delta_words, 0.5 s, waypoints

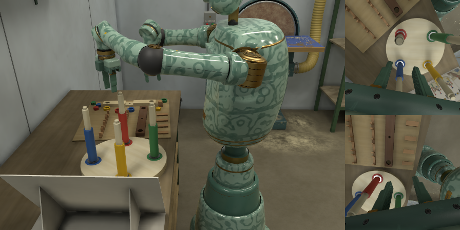R -97 486 1335, 1 100 0, 94 -1 35, 44. L -252 457 1165, 1 100 -1, 63 -1 -77, 44. Base. Camera 769, -1 45 89, 100 2 0

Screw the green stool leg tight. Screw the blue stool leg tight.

R right 14 up 20 near 139 tipnear 1 ccw 15 L left 16 up 1 near 31 ccw 63 tipleft 1 B500500500
